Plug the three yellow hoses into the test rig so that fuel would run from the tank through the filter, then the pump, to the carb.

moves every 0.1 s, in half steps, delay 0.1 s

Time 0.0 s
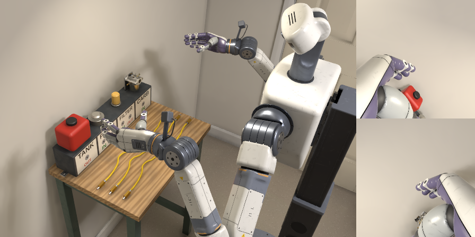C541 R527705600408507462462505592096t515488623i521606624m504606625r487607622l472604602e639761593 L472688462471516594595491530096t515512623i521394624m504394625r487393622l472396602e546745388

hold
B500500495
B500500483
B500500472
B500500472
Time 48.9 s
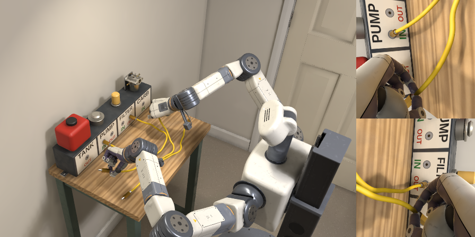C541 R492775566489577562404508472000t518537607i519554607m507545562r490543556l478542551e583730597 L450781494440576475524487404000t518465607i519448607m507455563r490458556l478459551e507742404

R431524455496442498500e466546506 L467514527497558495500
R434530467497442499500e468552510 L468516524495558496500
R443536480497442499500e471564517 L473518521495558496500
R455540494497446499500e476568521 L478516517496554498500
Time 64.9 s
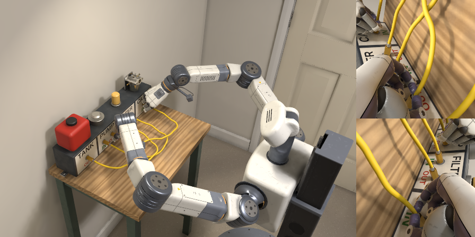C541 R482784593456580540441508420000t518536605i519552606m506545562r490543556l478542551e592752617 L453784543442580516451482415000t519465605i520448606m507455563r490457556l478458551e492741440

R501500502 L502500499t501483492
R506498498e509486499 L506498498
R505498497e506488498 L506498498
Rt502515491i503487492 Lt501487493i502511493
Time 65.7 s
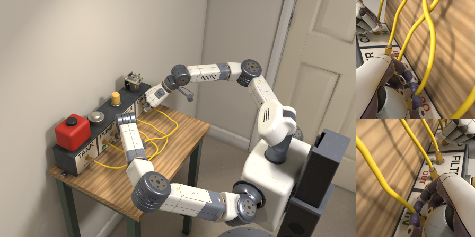C541 R482784593456580540440507420000t518537607i519553608m506545562r490543556l478542551e594750617 L454784543442580516451482415000t518465607i520448608m507455563r490457556l478458551e493740438

R499498498t498490507i498515508m500499507r500499504l501498505 L500498500t498511508i497484508m500501506r500501504l501501503
R497496499t497477510i496528509m500499510r500497507l501499506 L498496501t498524510i496469510m500503509r501503507l501503507
R498494501t497471509i496534509m500499508r500498508l501498507 L497492499t498527508i496467508m500501504r500502507l500501504
R504486499t498476504i498521503m500500506r500499505 L502484496t497519504i498481503m500500506r500501505
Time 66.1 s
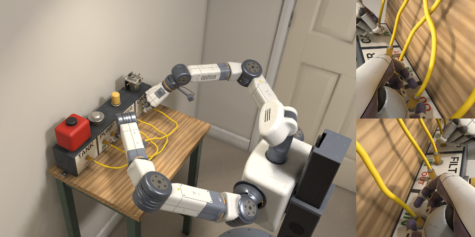C541 R482783592456580541440507420020t516523615i516572616m506544570r490540561l478540556e593749617 L454783543442580516451482415023t516480616i516426617m507458570r490460562l479460556e493740439

R518468495t499490501i499508501r500500502 L514468488t499507500r500499503l500500502
R537450490500504500500t500498500r500500501l500500501 L528450474500494500500t498502500r500500502
R552440487499508498500i500499500r500500501 L536440461500488500500t499500500
R572430485499510498500e554458502 L548430446500482500500t501500500l501500501
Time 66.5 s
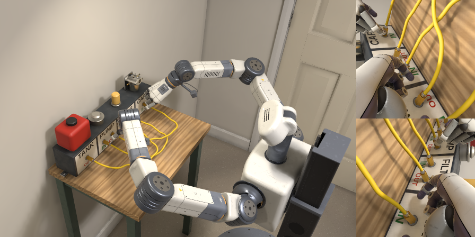C541 R487776591457580541439508421043t515507618i515586618m506544575r490540565l479539559e596747617 L457776539441580515454482413041t514492617i515414619m507457574r490460566l478460558e495737436

R586422485499512498500e569456502 L554424434499480498500t501500500
R592424486497512499500e572462502 L558424429499478498500
R588432487497512499500e566470501 L554430430501480497500l500501501e537484444
R569448492499510498500e550478500 L541446443501482497500
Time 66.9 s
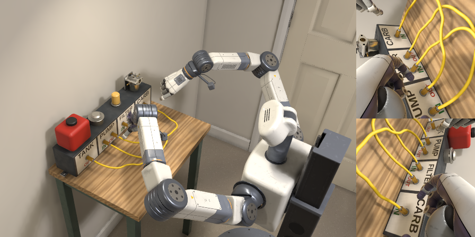C541 R505760588461581543432506427042t515508618i515585618m506544575r490540566l478539560e610738618 L469760525440580506467482407041t515492617i515414619m507457574r490460566l479460559e503731424

R550464492499506498500e535484498 L530464458499486498500
R525482498499504498500 L515482480
R508494502
L498500501
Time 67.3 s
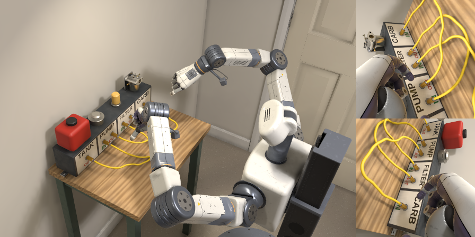C541 R515753587463581545429506430042t515508618i515585618m506544575r490540566l478539560e618735618 L475753517441580502474483405041t515492617i515414619m507457574r490460566l479461560e508729417

hold
R499500498
hold
hold
